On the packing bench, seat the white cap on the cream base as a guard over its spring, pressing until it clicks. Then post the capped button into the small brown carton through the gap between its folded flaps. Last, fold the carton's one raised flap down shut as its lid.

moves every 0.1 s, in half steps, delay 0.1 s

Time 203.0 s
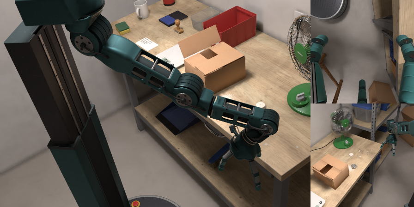C540 R539775476500600500598500479148t500416653i573542653m427542653e498693492

hold
R509496512500508500500t500506500i495497500m505497500
R521490531498520499500t500512500i490494500m510494500
R532484548496530499500i490494500m510494500
R536480560496538499500t500509500i491495500m509495500
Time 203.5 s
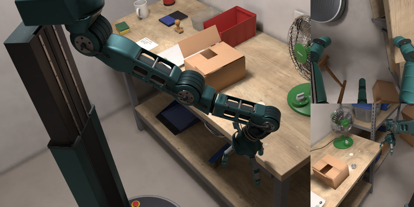C540 R541774480500600499595499469135t500424653i565538653m434538653e500691493

R539478569496542501500t500506500i491495500m509495500
R539478574496546501500t500505500i491495500m509495500
R539474576494550500500t500505500i491495500m509495500
R536474577494550500500t500507500i491495500m509495500
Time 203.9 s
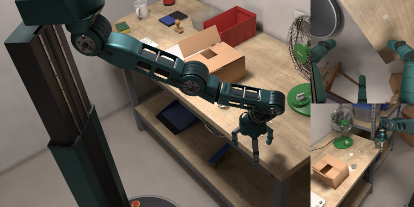C540 R550769495499600495580497440113t500433653i555532653m445532653e504687499

R533474580496550499500t500508500i491495500m510495500
R530472583496550499500t500508500i490494500m510494500
R523470585496550499500t500508500i490494500m510494500
R517468587499550497500t500508500i490494500m510494500
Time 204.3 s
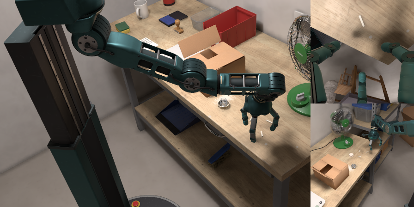C540 R556763513497600491552494415091t500442653i544526653m456525653e503690508

R511466587499550497500t500508500i490494500m510494500
R507464587499550497500t500508500i490494500m510494500
R502464588499550497500t500511500i495497500m505497500
R498464589501550498500t500512500i496498500m504498500
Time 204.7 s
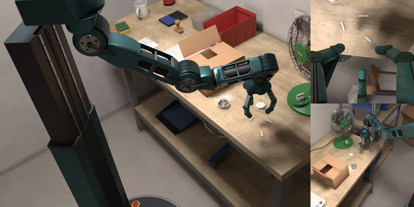C540 R558755532495599491517492402067t500452653i533519653m467519653e499697517

R497464586503550497500t500512500
R500464583504550495500t500506498i489494497m511494497
R502468577504546495500t500502500i499499500m501500500
R506470570504544495500t500502500
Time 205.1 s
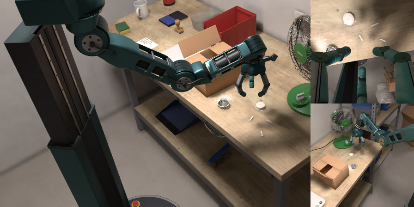C540 R558747551495600494480494402049t500464652i527516652m473515652e494702525

R508476560504538495500
R513478553504532495500
R512482545504528495500
R510484538505522493500
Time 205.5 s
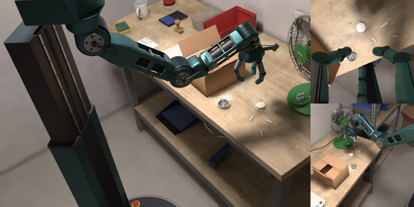C540 R560742564497600498454497411052t500466653i530517653m470517653e492703532

R506490524504514495500
R503494510
R501498503
hold
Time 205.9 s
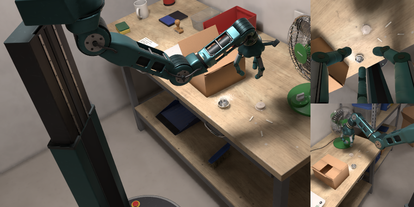C540 R561740568500600500447500415052t500466653i530517653m470517653e492702534

hold
R501504498
R501514498e500514500
R498530499e500530500
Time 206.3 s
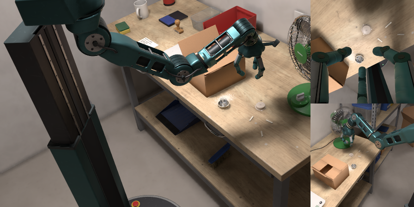C540 R561741568500600500447500415052t500466653i530517653m470517653e492702534

R498542499e499540502
R500550500e497544501
R502550501e498544499
R500544500e500542500
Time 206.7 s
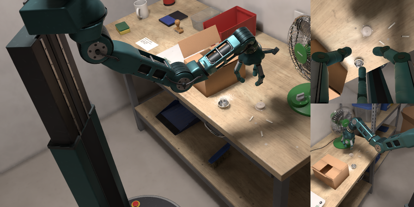C540 R561751568500600500447500415052t500466653i530517653m470517653e491710534

R500538500e500540500
R500538500e500540500
R500538500e500540500
R500540500e500542500
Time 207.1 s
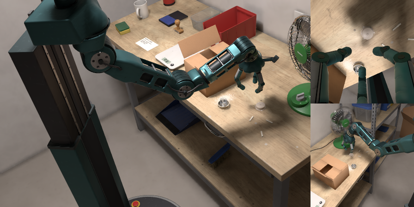C540 R561760568500600500447500415052t500466653i530517653m470517653e491719534

R500544500e500544500
R500544500e500544500
R500540500e500542500
R500530500e502538501
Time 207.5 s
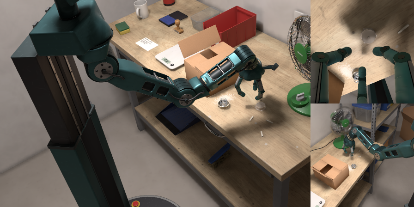C540 R561769568500600500447500415052t500466653i530517653m470517653e491729534

R500516500e502526501
hold
hold
hold
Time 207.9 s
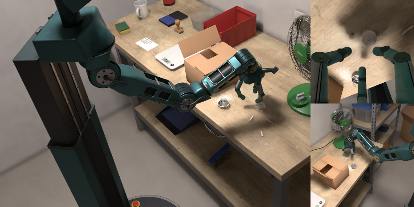C540 R561772568500600500447500415052t500466653i530517653m470517653e492734534

hold
R501502498500510500500
R503502497500520500500
R503502497500526500500
R503500499500530500500
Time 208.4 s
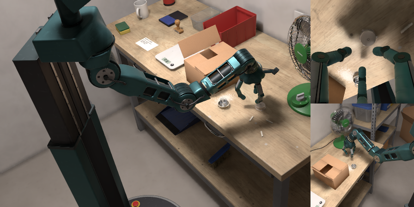C540 R562772568500600500441500419052t500466653i530517653m470517653e491735534

R505500498498534499500
R505500498498538499500
R505502498500538500500
R505502498500536500500
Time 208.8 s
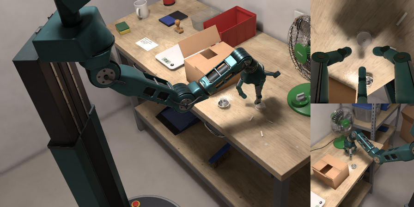C540 R562772568500600500423500437052t500466653i530517653m470517653e490735536

R503500497500526500500
R501500496
R501500498
hold
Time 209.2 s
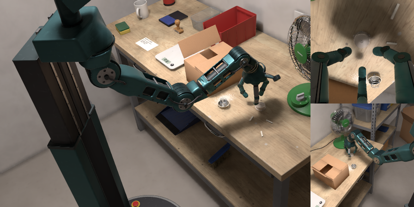C540 R563772567500600500412500452052t500466653i530517653m470517653e489736537

hold
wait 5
R508502495500494500500
R516506491500486500500
R521508489500482500500
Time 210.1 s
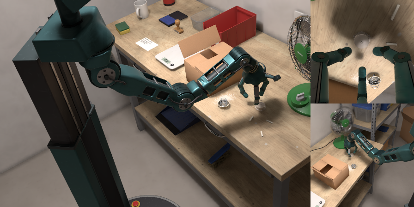C540 R564773567500600500413500451052t500466653i530517653m470517653e490735537

R522512487501482498500
R519520490501486498500
R513526494500492500500
R506526496
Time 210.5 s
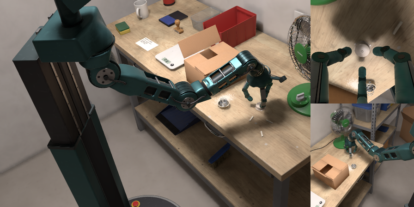C540 R568776564500600500420500440052t500466653i530517653m470517653e493733535

R503524497t500503500i497498500m503498500
R500518500t500503500i496498499m504498499
R498514499t500507498i491495497m509495497
Rt500502499i498499499m502499499
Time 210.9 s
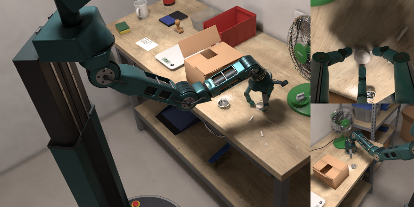C540 R569781564500600500421500439048t500468653i528516653m472516653e493733534

R500502500t500500501i501500500m499500500
Rt500498501
Rt500503501i498499501m502499501
Rt500505500
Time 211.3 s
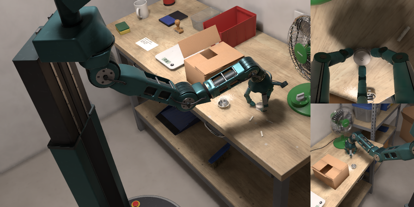C540 R569782564500600500421500439044t500469653i526515652m474515652e493733534

Rt500505500
Rt500505500i496498500m504498500
Rt500505500i496498500m504498500
Rt500501500i499499500m501500500
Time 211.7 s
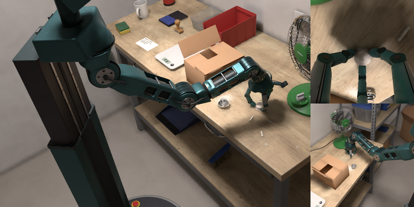C540 R569782564500600500421500439036t500475653i523513653m477513653e493733534

Rt500505497i494496497m506496497
Rt500509495i488493494m512493494
Rt500513494i484491492m516491492
hold
Rt500511496m514492494
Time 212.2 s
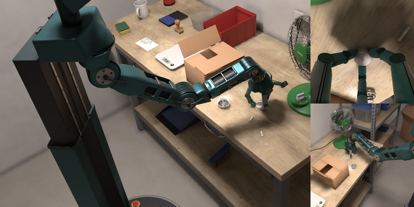C540 R569782564500600500421500439033t500476652i522513652m478512652e493733534

hold
hold
R500486500
R500470500
R497456501
